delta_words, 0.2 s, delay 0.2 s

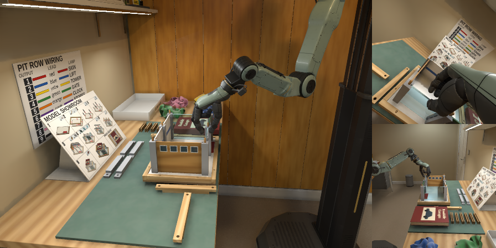R 67 385 951, -5 100 2, -99 -5 12, 16, tips 19 39 148, 31 73 150, 8 74 150, -13 48 79. Base. Camera 581, -1 36 93, 100 3 0

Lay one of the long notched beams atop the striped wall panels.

R left 6 up 11 away 5 tipaway 0 open 8t500495500i500505500m500505500r500500499 B500500500
